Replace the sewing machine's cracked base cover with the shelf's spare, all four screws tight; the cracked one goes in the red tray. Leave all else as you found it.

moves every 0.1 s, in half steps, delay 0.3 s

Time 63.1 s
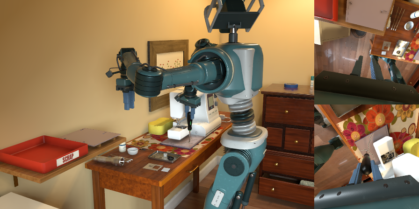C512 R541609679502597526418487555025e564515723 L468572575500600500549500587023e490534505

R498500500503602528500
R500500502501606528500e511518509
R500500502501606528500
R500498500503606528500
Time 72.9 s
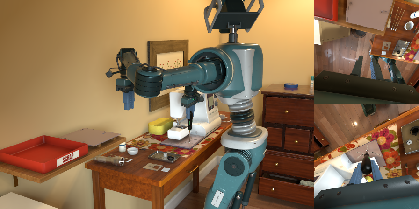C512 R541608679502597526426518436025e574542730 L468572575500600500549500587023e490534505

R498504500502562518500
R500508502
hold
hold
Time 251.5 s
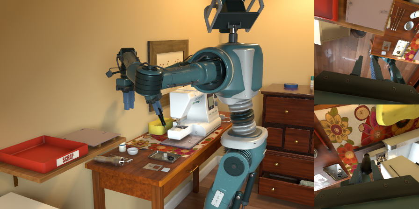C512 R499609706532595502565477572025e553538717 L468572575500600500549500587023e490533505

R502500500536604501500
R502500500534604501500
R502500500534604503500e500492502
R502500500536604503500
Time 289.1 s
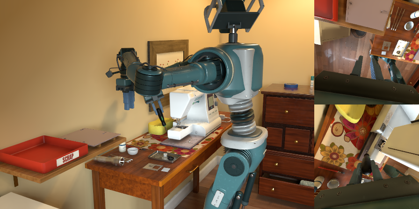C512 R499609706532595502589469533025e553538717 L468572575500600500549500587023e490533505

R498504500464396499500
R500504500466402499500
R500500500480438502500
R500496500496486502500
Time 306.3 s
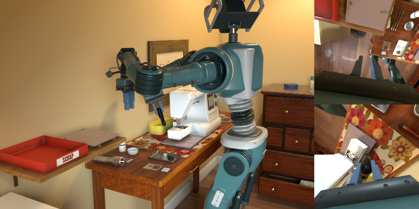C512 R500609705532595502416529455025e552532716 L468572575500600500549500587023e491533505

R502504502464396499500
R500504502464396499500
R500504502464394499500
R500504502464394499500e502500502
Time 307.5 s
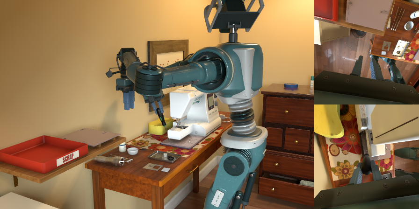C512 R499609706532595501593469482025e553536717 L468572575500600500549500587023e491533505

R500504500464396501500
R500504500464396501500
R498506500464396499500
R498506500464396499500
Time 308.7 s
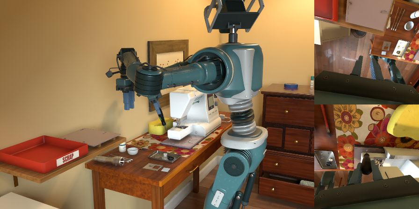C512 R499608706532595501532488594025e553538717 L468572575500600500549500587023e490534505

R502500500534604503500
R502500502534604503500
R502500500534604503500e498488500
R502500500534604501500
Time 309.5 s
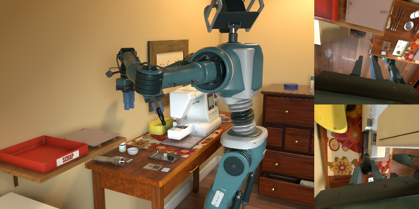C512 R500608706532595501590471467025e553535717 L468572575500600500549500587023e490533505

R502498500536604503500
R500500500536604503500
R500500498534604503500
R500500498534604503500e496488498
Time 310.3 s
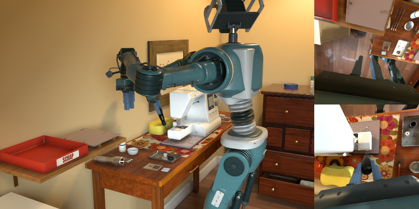C512 R500608706531595501453517413025e553532717 L468572575500600500549500587023e490534505

R500498500534604503500
R500500500534604501500
R500502500534604501500
R498500500536604501500
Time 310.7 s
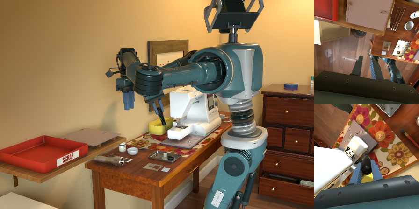C512 R500608705531595502407531478025e552531716 L468572575500600500549500587023e490533505

R498498500536604503500e493488495
R500498500536604503500
R500500500532596501500
R502504500520560500500
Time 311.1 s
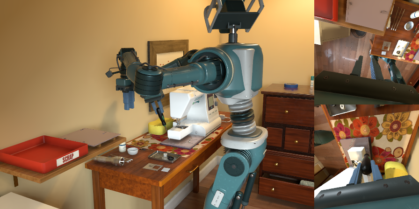C512 R499608705532595502422525557025e551529716 L468572575500600500549500587023e490534505

R502506502506522501500
R502506502
R502504500500500500500
R500504500
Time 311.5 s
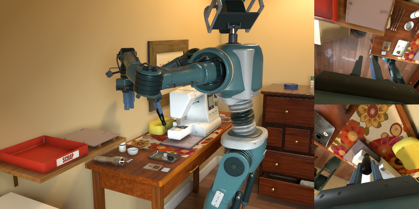C512 R500609705531595502456513589025e551529715 L468572575500600500549500587023e490534505

hold
hold
R500504500486456499500
R500504500472412499500
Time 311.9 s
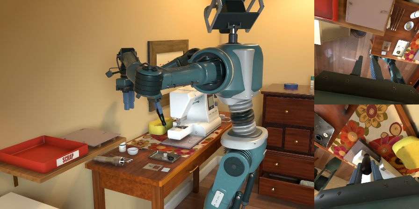C512 R500609705532595502457513589025e551529715 L468572575500600500549500587023e490534505

R500504500466396499500
R500504500464394499500
R500504500464394499500
R500504500464394499500
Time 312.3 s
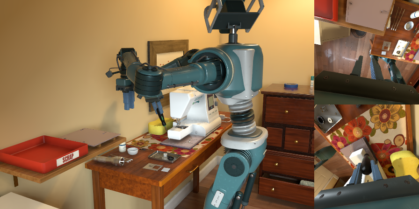C512 R499609705532595502425524562025e551530715 L468572575500600500549500587023e490534505

R502504502464394499500e506504503
R502504502464394499500
R502504502464394499500
R500504502464394499500
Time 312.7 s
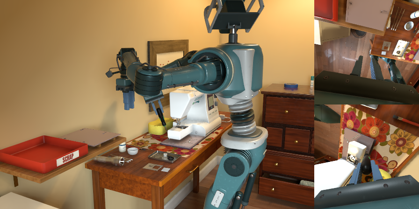C512 R500609705532595502409531474025e552532716 L468572575500600500549500587023e490534505

R500504502464396499500
R500504502464396499500
R500504502464394499500
R500504502464394499500
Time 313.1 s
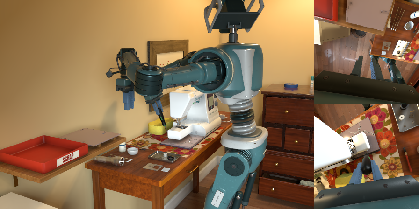C512 R500608706532595502448519416025e552533716 L468572575500600500549500587023e490533505

R500504502464394499500
R500504502464394499500
R500504502464396499500e502500502
R500504502464396499500
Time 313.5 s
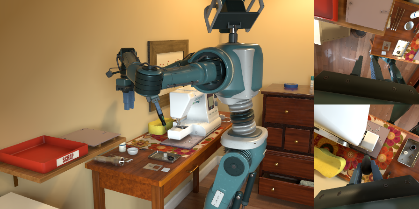C512 R500608706532595502524494403025e552535717 L468572575500600500549500587023e490533505

R498504500464394499500
R498504500464394499500
R500504500464396499500
R500504500464396499500
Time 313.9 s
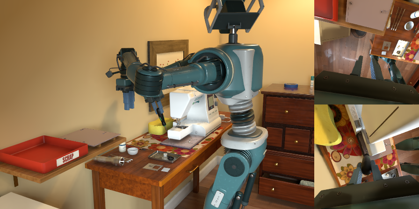C512 R499609706532595502588471462025e552536717 L468572575500600500549500587023e490534505

R500504500464396499500
R498504500464396499500
R498504500464396499500
R500504500464396499500
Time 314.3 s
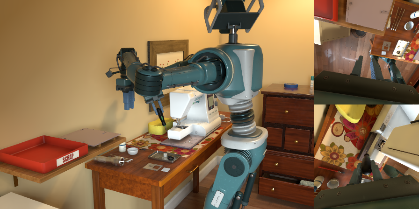C512 R499609706532595502585470543025e553537717 L468572575500600500549500587023e490534505

R500504500464396499500
R500504500466402501500
R500500500480438500500e504492502
R500496500496486500500
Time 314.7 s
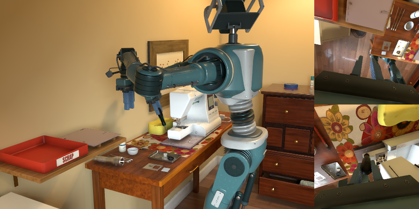C512 R499609706532595501528489595025e553538717 L468572575500600500549500587023e490534505

R498496500514540501500
R500498500528582501500
R500498500534600503500
R500498500536604503500
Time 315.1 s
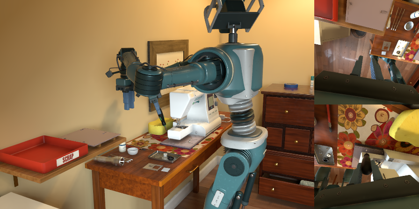C512 R499608706532595501514494599025e553537717 L468572575500600500549500587023e490533505

R500498500536604503500
R500500500534604503500
R502500502534604501500
R502500502534604501500
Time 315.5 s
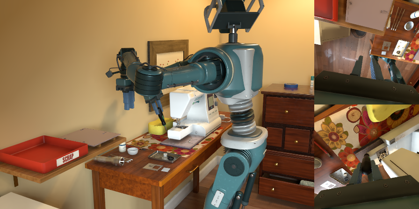C512 R499608706531595502578473556025e553537717 L468572575500600500549500587023e490533505

R502500500536604503500e498490500
R502498500536604503500
R500498500536604503500
R500500500534604503500
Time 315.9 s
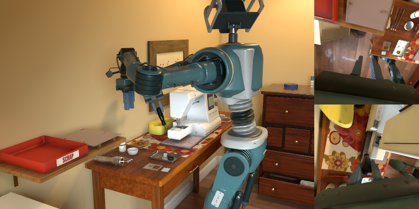C512 R500608706532595502593470477025e553536717 L468572575500600500549500587023e490533505

R500500498534604503500
R500500498534604503500
R500500498536604501500
R500500498534604501500e496486496
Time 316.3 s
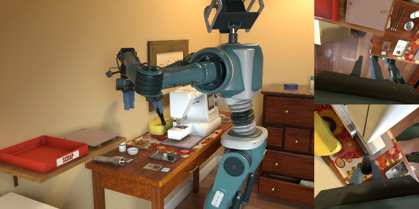C512 R500608706531595502555483418025e553535717 L468572575500600500549500587023e490534505

R500500500534604503500
R500498500536604503500
R500500498536604501500
R500500498536604501500
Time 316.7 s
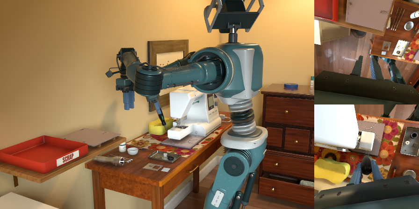C512 R500608706531595501471511405025e553532717 L468572575500600500549500587023e490533505

R500500500536604503500
R500498500536604503500
R500498500534604503500
R498500500534604501500
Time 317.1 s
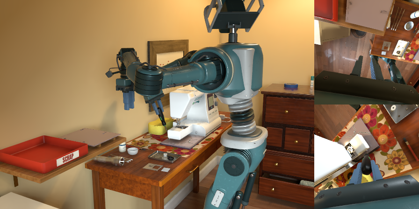C512 R500608705532595502418528449025e552532716 L468572575500600500549500587023e491533505

R498500500534604501500
R498500500536604503500
R500500500536604503500e495482494
R500500500532598501500
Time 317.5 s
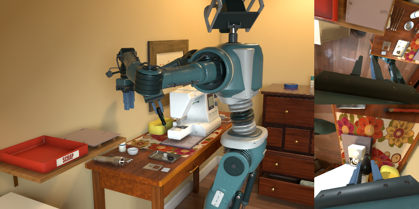C512 R500608705532595501409530529025e552530716 L468572575500600500549500587023e491533505

R502504500520560500500
R502506500
R502504500500504500500
hold
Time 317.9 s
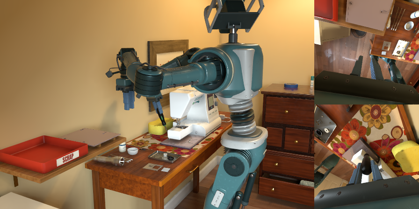C512 R499608705532595502455513588025e550528715 L468572575500600500549500587023e490534505

R502504500500500500500
hold
R502504500498492500500
R500504500484456499500
R498504500472416499500
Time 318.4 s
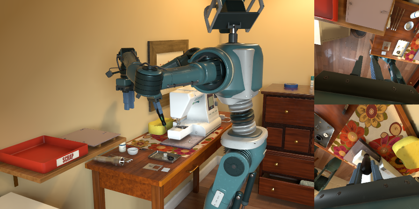C512 R500609705531595502457513589025e550528715 L468572575500600500549500587023e490533505

R500504500466398497500
R500504500464396499500
R502504502464394499500
R500504502464394499500
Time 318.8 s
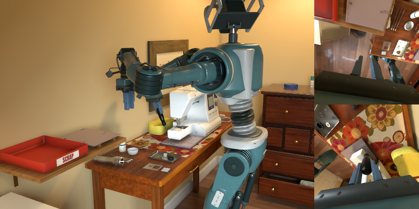C512 R499609705532595502425524562025e550529715 L468572575500600500549500587023e490534505

R500504502464394499500
R500504502464394499500
R502504502464394499500
R502504502464396499500
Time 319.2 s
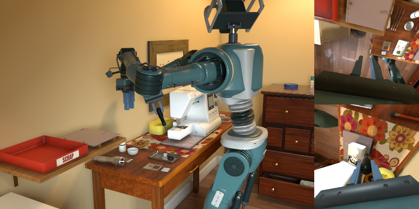C512 R500609705532595502407532484025e551532716 L468572575500600500549500587023e490534505

R500504502464396499500
R500504502464394499500
R500504502464394499500
R500504502464394499500
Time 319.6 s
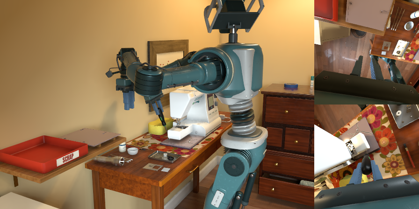C512 R500608706532595502448519417025e552534716 L468572575500600500549500587023e490534505

R500504502464396499500e506502503
R500504502464396499500
R500504502464394499500
R498504502464394499500
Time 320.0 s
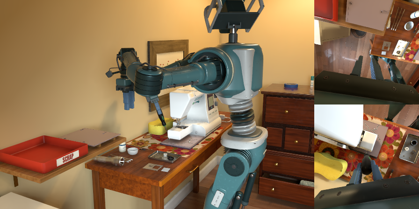C512 R500608706532595502524494403025e552535717 L468572575500600500549500587023e490534505

R498504502464396499500
R498504502464396499500
R500504500464394501500
R500504500464394501500
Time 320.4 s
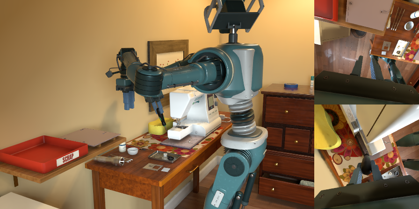C512 R499608706532595502584472453025e553536717 L468572575500600500549500587023e490534505

R498506500464396499500
R498506500464396499500e500500500
R498504500464394499500
R498504500464394499500
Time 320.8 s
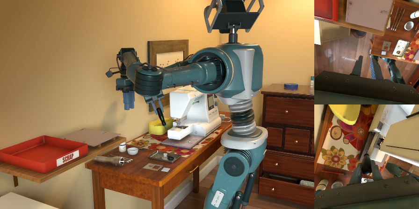C512 R499608706532595502592469523025e553537717 L468572575500600500549500587023e490534505

R500504500464396499500
R500504500466404501500
R500500500478438502500
R498496500494484501500
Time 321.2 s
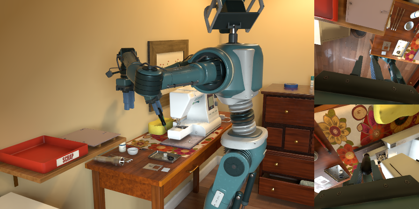C512 R499609706532595502537486592025e553538717 L468572575500600500549500587023e490534505

R498496500514540503500
R500498500528582503500
R500498502534600503500
R500498502536604503500
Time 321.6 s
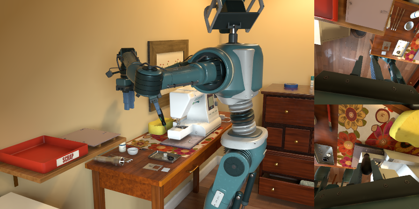C512 R499608706532595501507496600025e553538717 L468572575500600500549500587023e490534505

R500500502536604503500e498492500
R502500500534604501500
R502498500534604501500
R500500500534604501500
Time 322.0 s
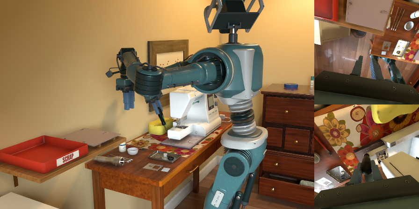C512 R499608706531595502572475564025e553537717 L468572575500600500549500587023e490534505

R500500500534604503500
R502500498536604503500
R502500498536604503500e500488500
R502500500534604501500
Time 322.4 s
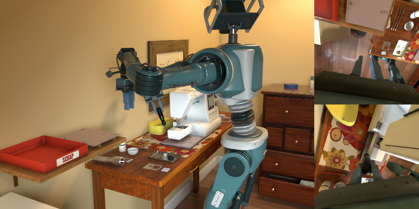C512 R499608706532595501594469487025e553536717 L468572575500600500549500587023e490534505

R500500500534604501500
R500500500536604503500
R500498498536604503500
R500498500536604503500
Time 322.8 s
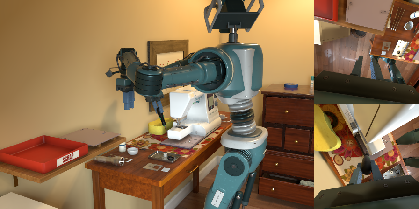C512 R500608706531595501563480425025e553534717 L468572575500600500549500587023e490533505

R500498500536604503500
R500500498536604501500e496488496
R500500498534604501500
R500500498534604503500
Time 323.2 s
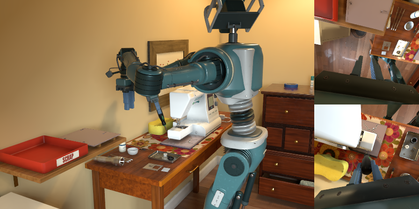C512 R500608706531595502480508402025e553533717 L468572575500600500549500587023e490533505

R500500500536604503500
R500500500536604501500
R498500500534604501500
R498500500534604503500
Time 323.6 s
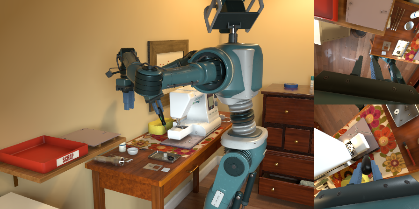C512 R500608705531595502418528450025e552531717 L468572575500600500549500587023e490534505

R500498500536604503500e496488496
R500498500536604501500
R498500500534604501500
R498502500532596501500
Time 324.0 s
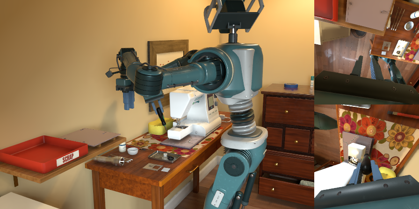C512 R500608705531595502407530519025e552531716 L468572575500600500549500587023e490534505

R502504500520560502500
R504506500508522501500
hold
hold
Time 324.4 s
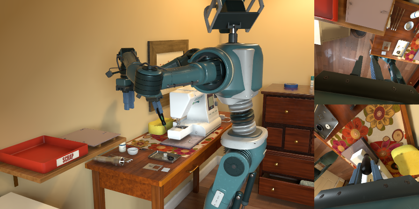C512 R499608705532595502453514587025e551528715 L468572575500600500549500587023e490533505

R500504500484456499500
R498504500470412499500
R498504500464396497500
R500504500464394499500e502502502
